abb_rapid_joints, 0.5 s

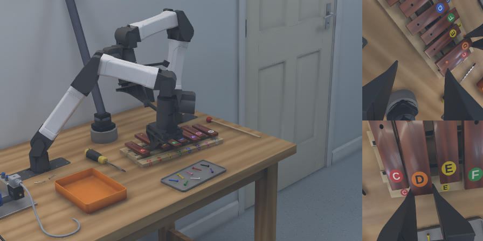R joints 46 39 68 79 84 51, 290 15 60, -14 0 -99, 8 100 -1, 29. L joints 91 -14 113 79 110 -53, 147 110 161, 34 -4 -94, 55 -80 23, 75. Camera 1628 -1034 796, -70 61 -36, 67 74 -4
T_ROB_R: MoveAbsJ [46.3,39.2,67.7,78.9,84.0,50.8], vmax, fine, tool0;
T_ROB_R: g_MoveTo 29.0;
T_ROB_L: MoveAbsJ [91.1,-14.4,112.9,79.2,109.7,-53.2], vmax, fine, tool0;
T_ROB_L: g_MoveTo 74.9;

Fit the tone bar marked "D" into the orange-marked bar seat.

T_ROB_R: MoveAbsJ [46.3,39.2,67.9,78.4,84.2,50.9], vmax, fine, tool0;
T_ROB_R: g_MoveTo 19.0;
T_ROB_L: MoveAbsJ [91.1,-14.4,112.9,79.2,109.5,-52.9], vmax, fine, tool0;
